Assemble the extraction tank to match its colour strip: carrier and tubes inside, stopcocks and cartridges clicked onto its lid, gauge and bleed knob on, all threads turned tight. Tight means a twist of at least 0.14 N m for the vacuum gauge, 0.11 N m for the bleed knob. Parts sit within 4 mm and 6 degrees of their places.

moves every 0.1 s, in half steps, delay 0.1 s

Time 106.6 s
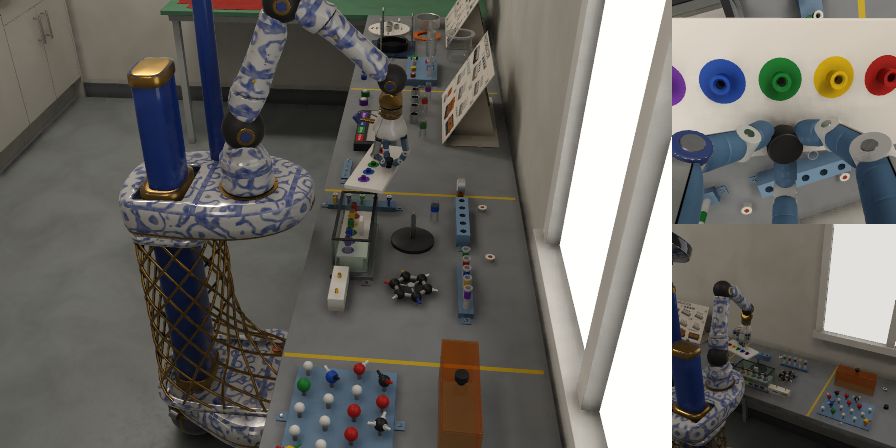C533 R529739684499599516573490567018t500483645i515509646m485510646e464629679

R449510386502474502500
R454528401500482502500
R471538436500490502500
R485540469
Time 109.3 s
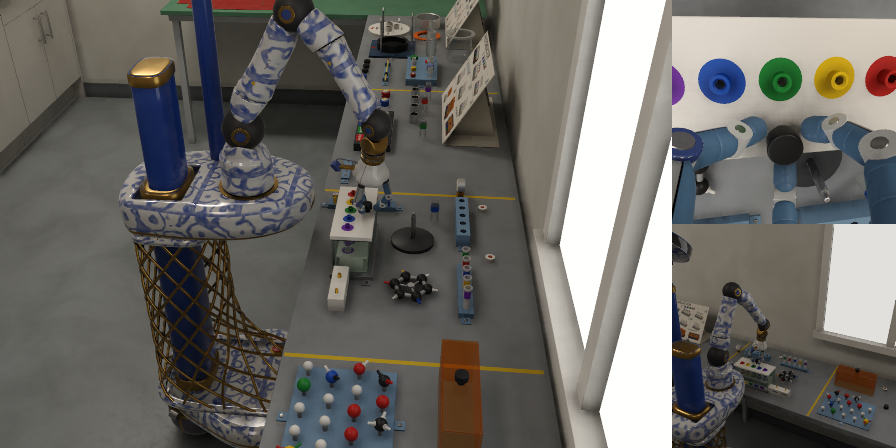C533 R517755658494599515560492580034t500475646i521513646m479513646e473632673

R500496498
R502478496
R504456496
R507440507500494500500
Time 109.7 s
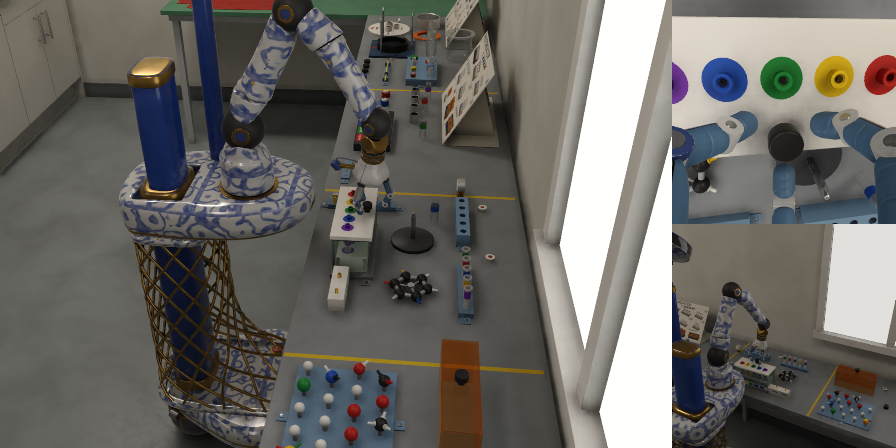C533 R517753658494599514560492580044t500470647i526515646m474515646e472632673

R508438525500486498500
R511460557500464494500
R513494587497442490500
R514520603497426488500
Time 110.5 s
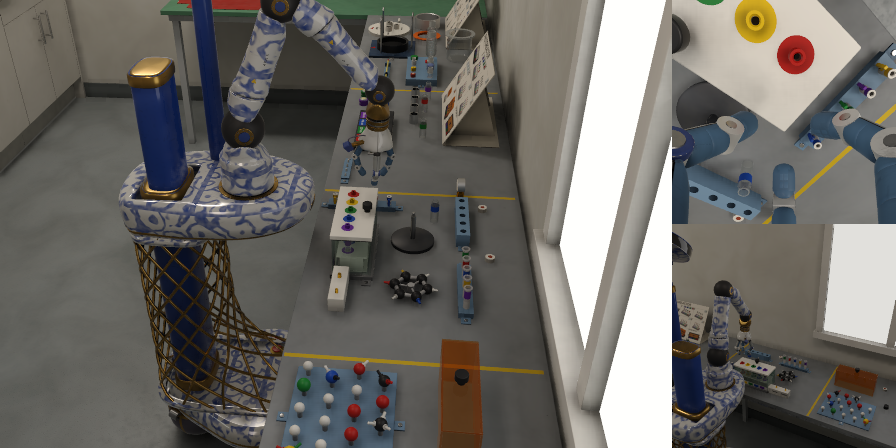C533 R522749688496600506487493599044t500470647i526515646m474515646e467629682

R510562601495412492500
R509570588496424494500e554538552
R508574570498444496500e554542550
R503562540500468498500
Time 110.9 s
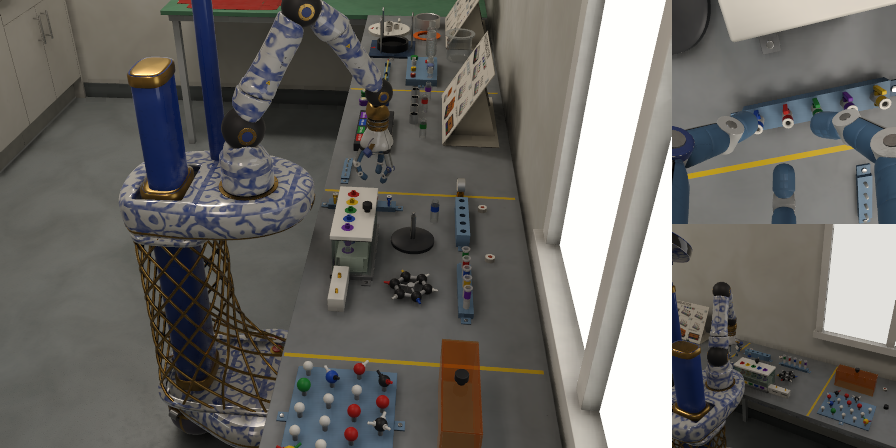C533 R525762710499600500430499571044t500470647i526515646m474515646e478636692

R501546516500488498500
R500524504502498498500
hold
hold
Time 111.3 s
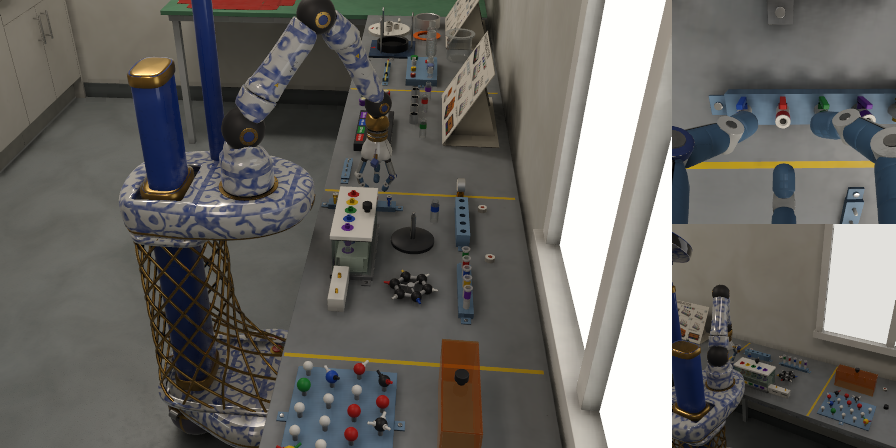C533 R525773716500600500420500560044t500470647i526515646m474515646e485642697

R500500498
hold
hold
R502522502t500505500i497498500m504498500
R502542502
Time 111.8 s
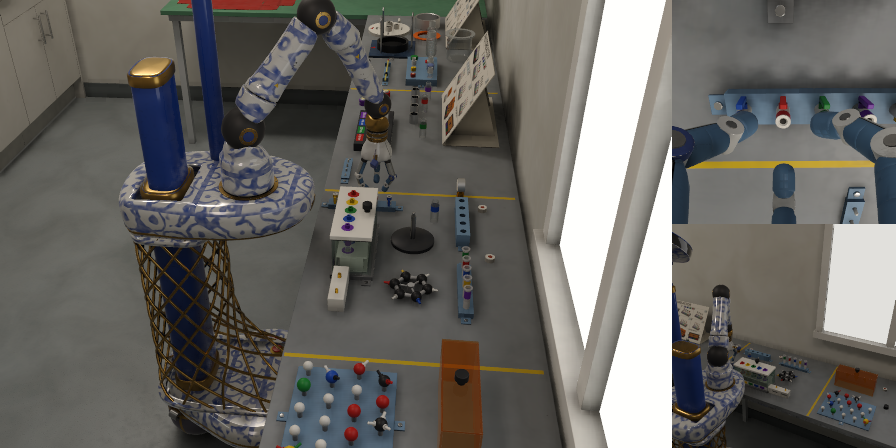C533 R525773716500600500420500560044t500470647i526515646m474515646e485642696

R502546502t500505500i496498500
R500540500t500505500i496498500m504498500
R498524500i496498500
R500508500t500501500i499499500m501499500
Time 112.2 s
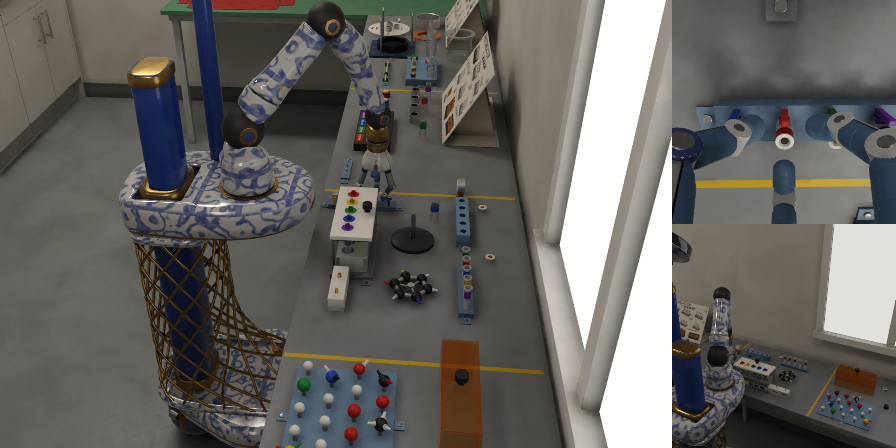C533 R525783716500600500420500560032t500477647i521513646m479512646e492648699

Rt500508497i491494496m509495496
Rt500501500i499499500m501499500
Rt500503499i497498499m503498499
Rt500499501i502501502m498501502
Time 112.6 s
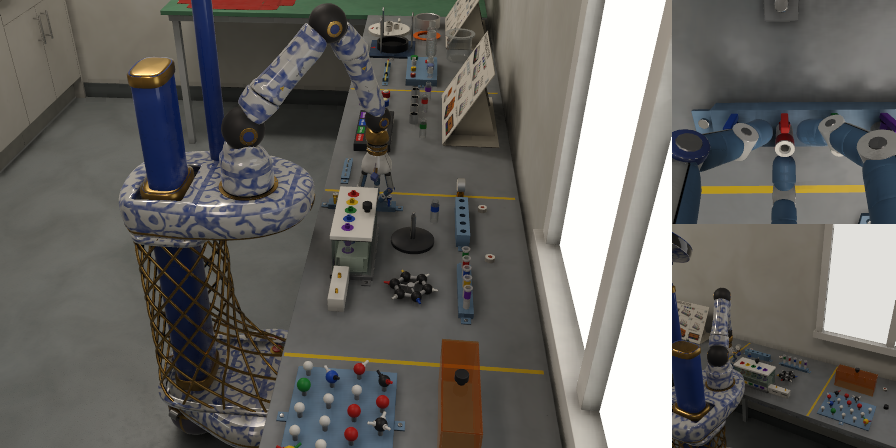C533 R526783716500600500420500560021t500482645i516509645m484509645e492648699

Rt500503501i498499502m502499502
Ri498499501m502499501
Rt500504500i496498500m504498500
Rt500505500i495497500m505497500
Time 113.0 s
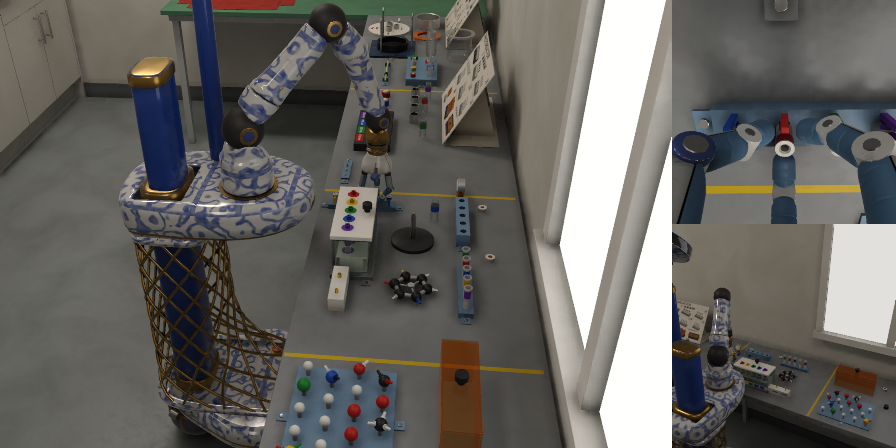C533 R525783716500600500420500560019t500484647i516509647m484509647e492648699

Rt500505500
Rt500505500i496497500m504497500
Rt500501500i497498500m501500500
Rt500504498i494497497m506497497
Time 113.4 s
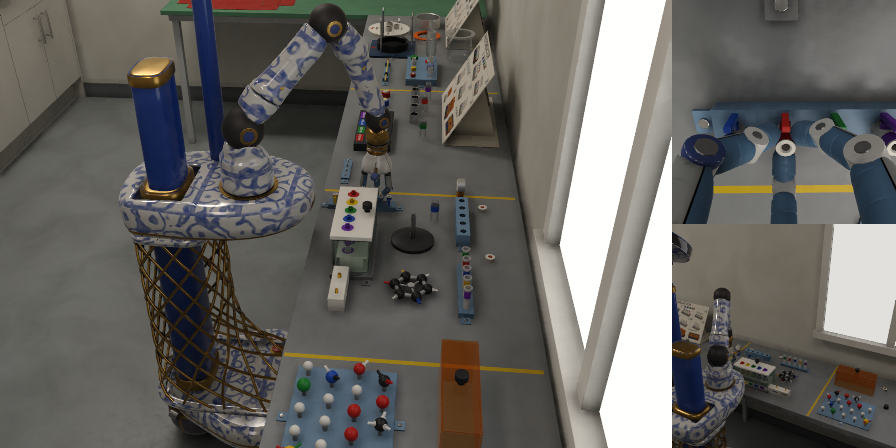C533 R526783716500600500420500560011t500488647i512507647m487507647e492648699

Rt500508495i489494493m511494493
Rt500511494i486492491m515491491
R500496500m514492492
R500474500m513493493
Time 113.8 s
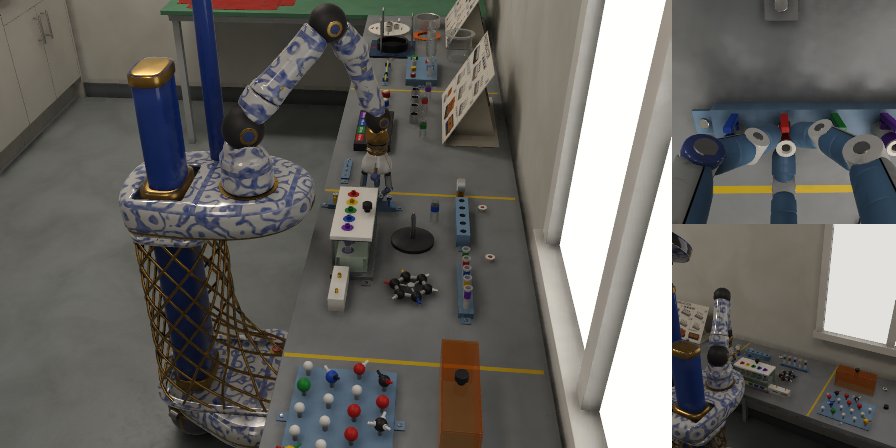C533 R526783716500600500420500560008t500489646i511507647m489506646e492648699

R498446494500504500500
R490418475498530500500
R480398457498558500500
R473394444500582500500
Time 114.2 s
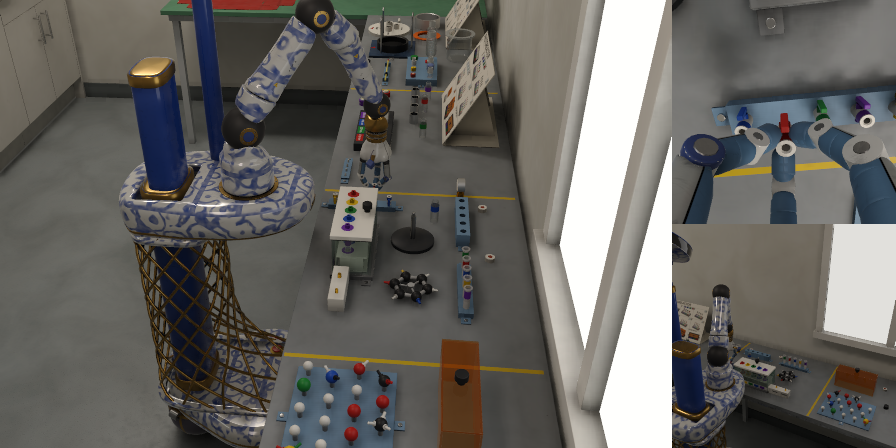C533 R524769712500600500430500572008t500489646i511506647m489506646e484641696

R470396432500598500500
R472400430498604500500
R470402430498604502500
R468406426498602502500
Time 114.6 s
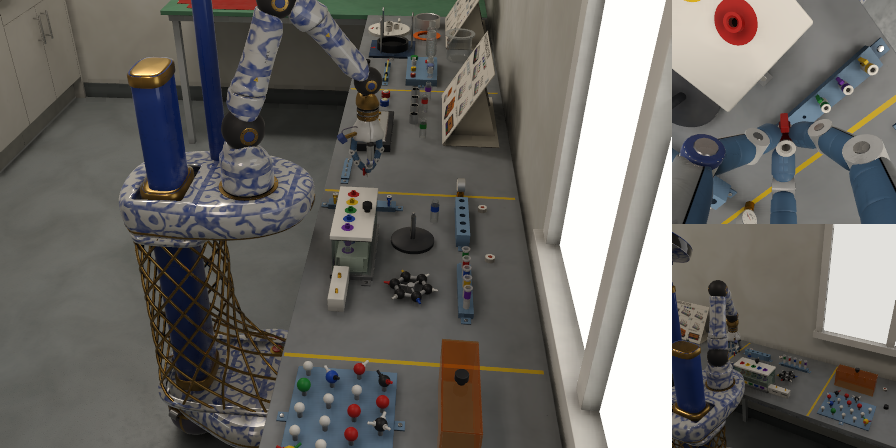C533 R517744696501600500505500600008t500489646i511506647m489506646e457627684

R468418426498596502500
R473452434498572502500
R477486446498546502500
R487518467498524502500
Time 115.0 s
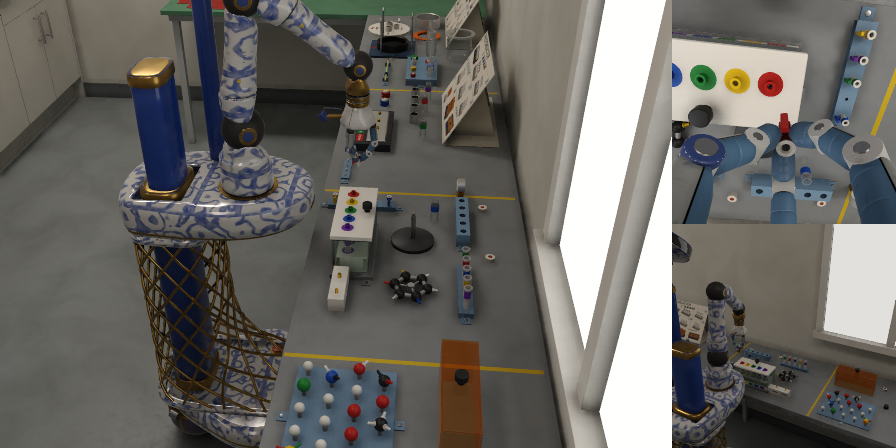C533 R511733683501600500554500584008t500489646i511506647m489506646e444624678

R495536484
R498528494500502500500
hold
hold
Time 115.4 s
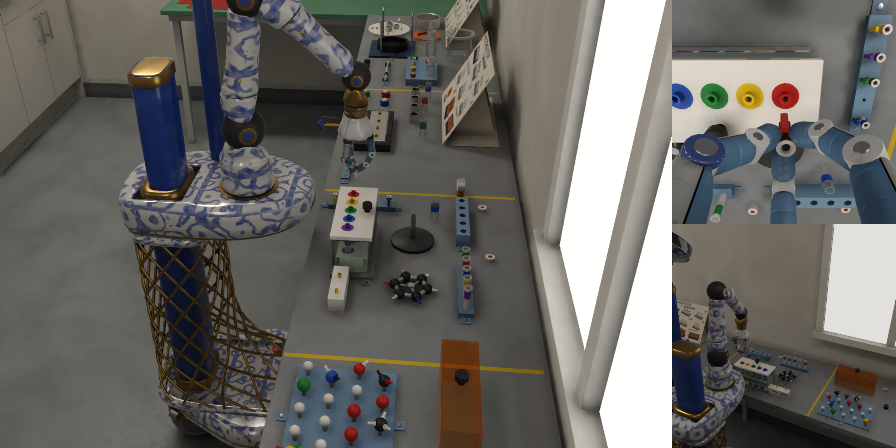C533 R509738680500600500560500580008t500489646i511506647m489506646e446625678

R500500500
R500502500i486491491m513495493
R496508500502506502500
R494516500504510504500
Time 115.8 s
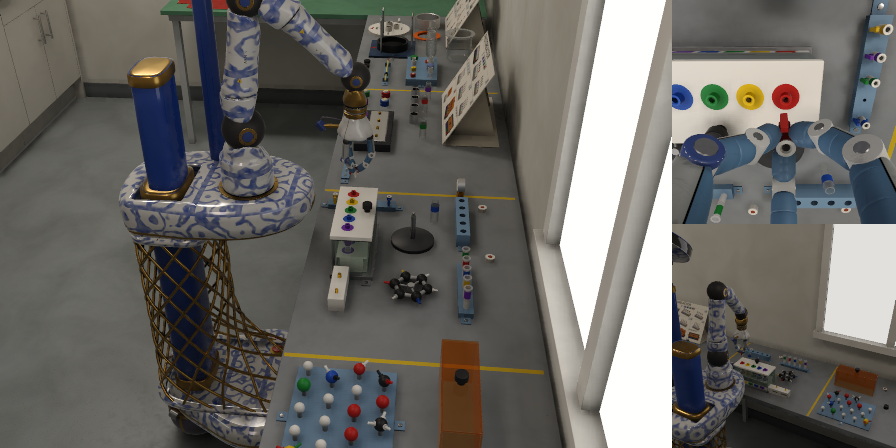C533 R509738680500600500561500580008t500489646i511506646m489506646e446625678

R496520500504506504500
R498522500
R500528500
R500532500
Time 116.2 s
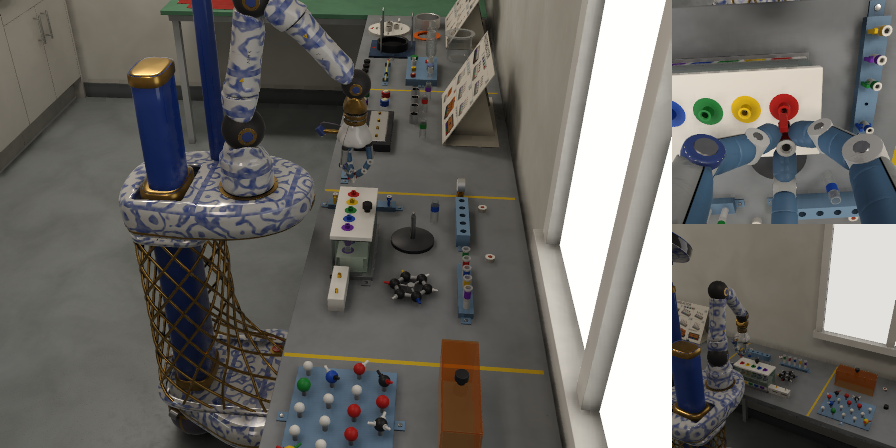C533 R508743680498600503564499577008t500489646i512506646m490507646e449625679

R500526500
R500518500
R500512500
R500508500i485493491m512493493
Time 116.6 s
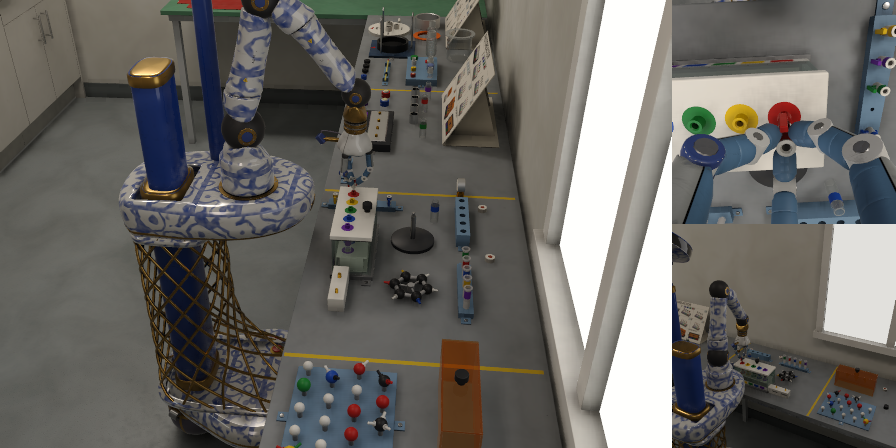C533 R508749680498600503564499577008t500489646i512506646m490507646e454626680

R498506500
R498506500
R500504500
hold
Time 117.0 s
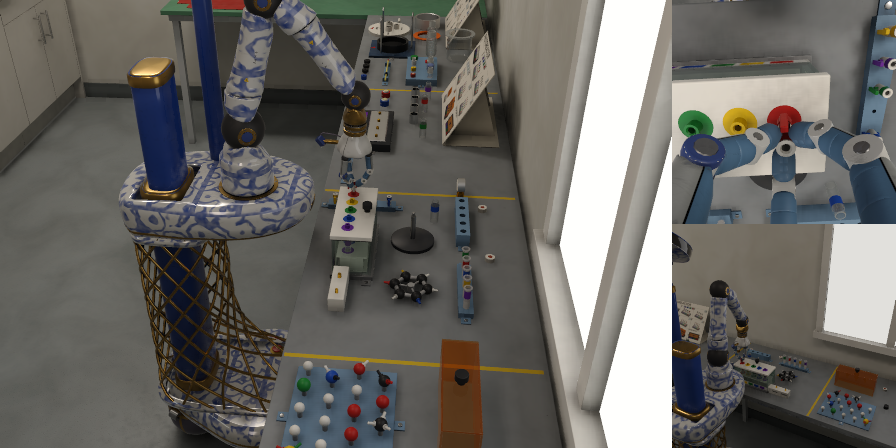C533 R508750680498600503564499577008t500489646i511506646m489506646e456626681

hold
R500504500
R500510500
R500512500
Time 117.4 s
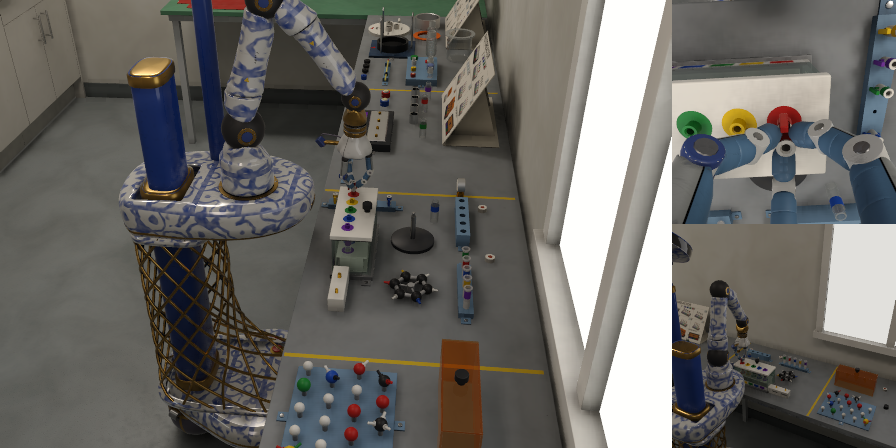C533 R508751680498600503564499577008t500489646i511506646m489506646e456626681

R500514500
R500518500
R498522500i487492492m512493493
R498524500
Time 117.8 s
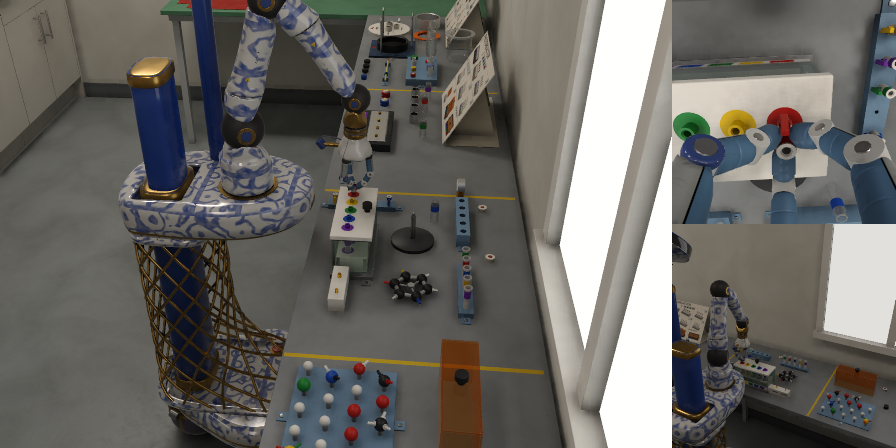C533 R508752680499600503564499577007t500490646i511506646m490506645e458627681

R498526500
hold
hold
R498512502
R498500502
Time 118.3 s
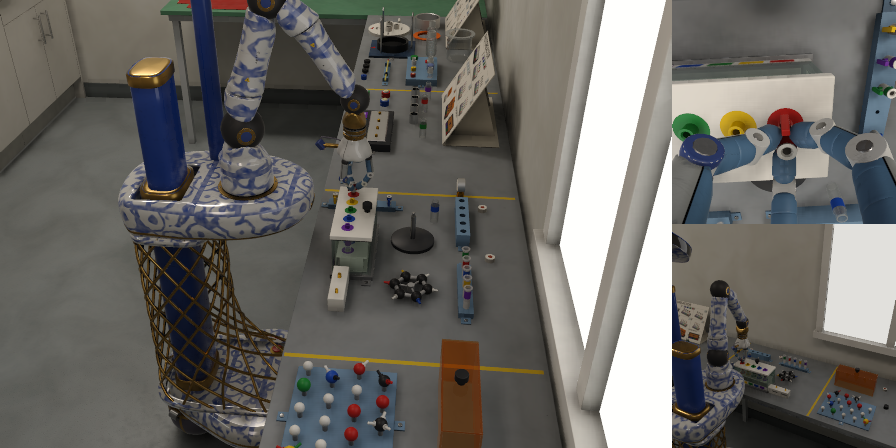C533 R508753680499600503564498577007t500490645i512506645m490506644e458627681

R500496502
R500494500
R500494500t500508496i489493494m511495494
Rt500509495i487493493m512494493
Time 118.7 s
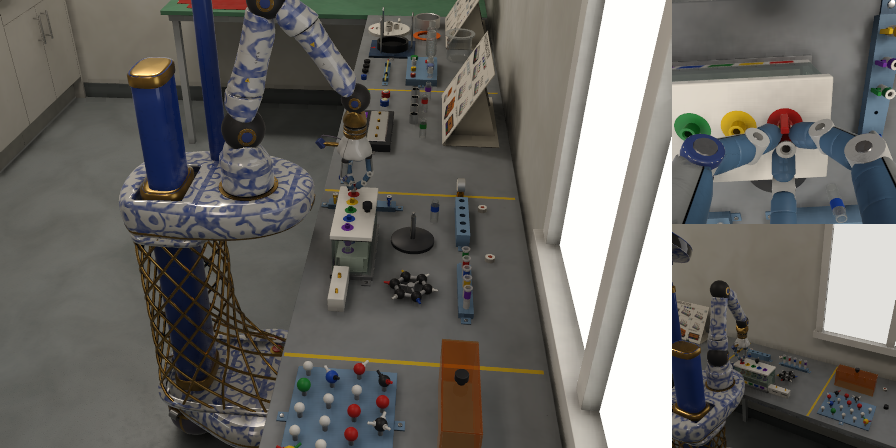C533 R508752680498600503564499577007t500489646i511506646m490506646e457627681

Rt500510495i487492493m512493493
hold
Rt500507497i490494495m510495495
Rt500502499i497498498m503498498
Rt500499500i501500500m499500500
Rt500499500i501501500m499501500
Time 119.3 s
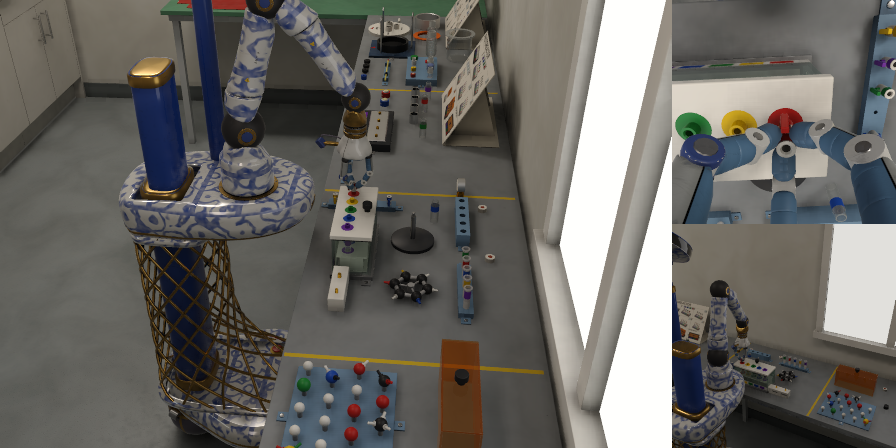C533 R508751680498600503564499577008t500489646i512507646m490506646e457627681

Rt500498500i501501500m498502500
Rt500498499i501501499m498502499
Rt500494500i505502500m495503500
Rt500493500i505503500m495503500
